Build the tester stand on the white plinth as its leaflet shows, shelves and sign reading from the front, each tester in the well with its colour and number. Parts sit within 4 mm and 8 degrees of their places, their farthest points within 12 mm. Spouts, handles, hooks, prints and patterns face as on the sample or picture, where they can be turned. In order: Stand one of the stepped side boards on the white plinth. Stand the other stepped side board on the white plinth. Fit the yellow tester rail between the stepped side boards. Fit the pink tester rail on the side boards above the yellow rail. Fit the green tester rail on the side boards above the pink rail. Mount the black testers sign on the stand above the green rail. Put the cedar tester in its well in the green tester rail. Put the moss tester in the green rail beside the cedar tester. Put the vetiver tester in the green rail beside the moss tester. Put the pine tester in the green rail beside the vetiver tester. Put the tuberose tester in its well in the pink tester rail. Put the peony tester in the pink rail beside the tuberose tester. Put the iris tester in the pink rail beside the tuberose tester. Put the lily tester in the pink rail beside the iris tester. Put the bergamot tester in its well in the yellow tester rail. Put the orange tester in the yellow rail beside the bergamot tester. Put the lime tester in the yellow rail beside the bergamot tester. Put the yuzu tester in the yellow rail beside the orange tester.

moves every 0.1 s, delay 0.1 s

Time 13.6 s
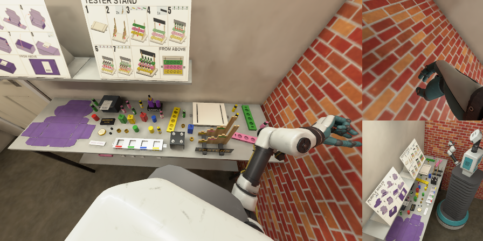C555 R635586293591505458541511591022t515528625i524565625m506565625r490540566l479539560e546627244 E526555

R492513481523514524500
R491513482522515524500
R489513483521516524500
R488512485519515522500
R488510488516513519500
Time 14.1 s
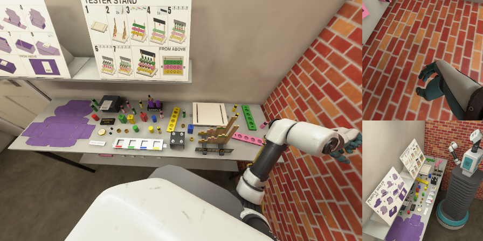C555 R631596283566556451561499580022t515528625i524565625m506565625r490540566l479539560e553624248 E526555

R489507490512511516500
R491504493508508511500
R494502496505506508500
R496500498
hold
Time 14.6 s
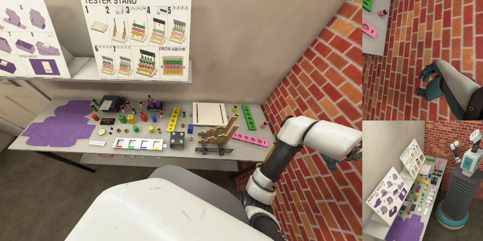C555 R626600280545576453572500569022t515528625i524565625m506565625r490540566l479539560e559623249 E526555

hold
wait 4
R498497500
hold
hold
hold
